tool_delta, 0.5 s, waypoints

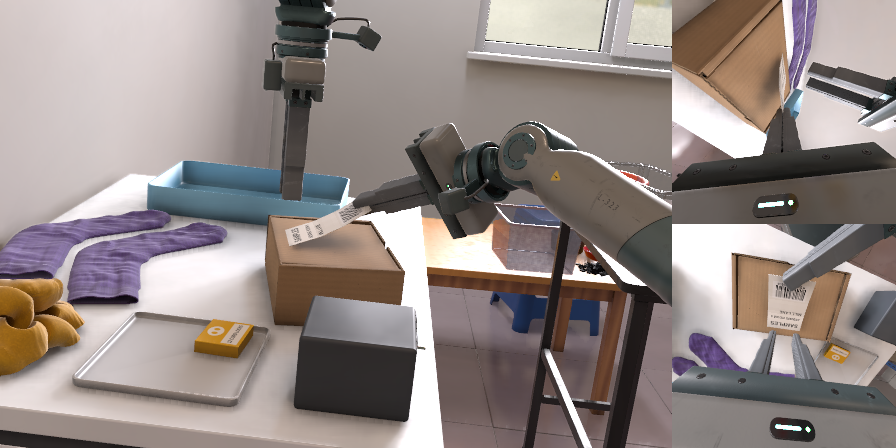R -37 230 1048, 0 100 -1, 13 -1 -99, 30. L 63 245 1062, -67 40 63, -56 -82 -8, 0. Camera 374, 2 25 97, 100 -9 0

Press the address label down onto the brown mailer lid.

R512501553500500500500 L506472505500500500499
